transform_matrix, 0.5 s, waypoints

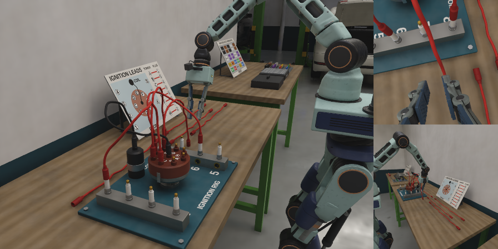R 517 155 961, -2 38 -92, 100 5 -1, 25. Base. Camera 94 1140 1328, 39 -85 -36, -91 -42 0
matrix: -0.043 0.999 -0.024 0.517 0.922 0.049 0.385 0.155 0.386 -0.006 -0.923 0.961; gripper: 0.025
base: 0.000 0.000 0.000

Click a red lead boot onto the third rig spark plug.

matrix: -0.269 0.954 -0.130 0.548 0.852 0.299 0.429 0.132 0.449 0.005 -0.894 0.916
